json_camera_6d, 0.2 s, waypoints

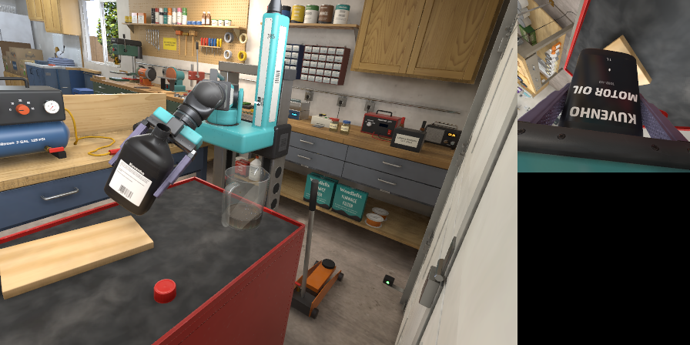R -282 11 661, -56 78 -28, 81 58 1, 113. Camera 1380, 10 -93 -36
{"arm": {"position": [-0.282, 0.011, 0.661], "rotation": [-0.177, 0.222, 0.959, 0.812, 0.583, 0.015], "gripper": 0.113}}

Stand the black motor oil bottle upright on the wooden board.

{"arm": {"position": [-0.312, 0.025, 0.629], "rotation": [-0.092, 0.282, 0.955, 0.886, 0.461, -0.051], "gripper": 0.103}}
